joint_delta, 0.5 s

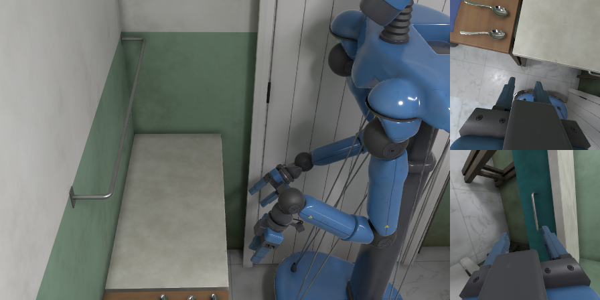R joints -8 -40 114 26 -21 -110, 341 -146 737, 78 26 -57, 59 0 81, 70. L joints 1 -16 139 -3 -99 -2, 393 235 870, 41 7 -91, 3 -100 -6, 41. Torso joints 626. Base. Camera 543 1187 2014, -4 -79 -62, -100 4 2

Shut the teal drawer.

done
